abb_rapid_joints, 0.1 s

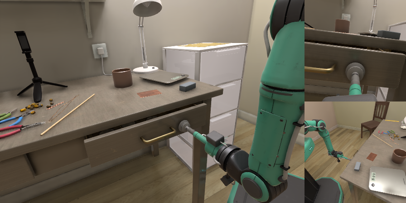R joints -70 92 4 84 96 -89 -11, 422 207 25, 90 -43 -1, -42 -88 20, 40. Torso joints 601. Camera 190 655 332, 59 -71 -38, -79 -61 -7
MoveAbsJ [-70.2,91.7,4.3,84.3,95.9,-89.0,-11.0], vmax, fine, tool0;
g_MoveTo 40.0;
Set_torso [600.7];

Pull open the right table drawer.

MoveAbsJ [-68.6,92.7,4.3,83.2,94.3,-90.1,-11.2], vmax, fine, tool0;
g_MoveTo 0.0;
